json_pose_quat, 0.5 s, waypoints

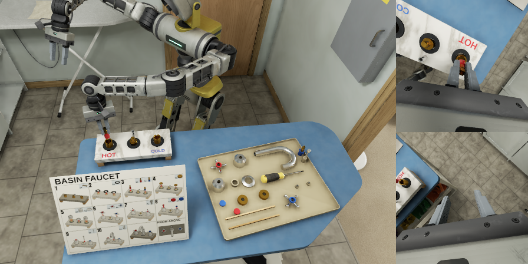R 498 -319 296, 46 12 -88, 24 -97 0, 52. L 564 27 158, 9 17 -98, 87 -49 0, 12. Base. Camera 922 748 1040, -52 -38 -76, -63 77 5
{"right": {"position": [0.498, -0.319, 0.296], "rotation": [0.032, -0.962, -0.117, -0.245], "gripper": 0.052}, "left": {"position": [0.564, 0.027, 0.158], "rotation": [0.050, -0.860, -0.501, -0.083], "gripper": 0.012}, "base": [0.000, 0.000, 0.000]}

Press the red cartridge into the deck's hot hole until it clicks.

{"left": {"position": [0.566, 0.027, 0.149], "rotation": [0.051, -0.862, -0.497, -0.083], "gripper": 0.002}}
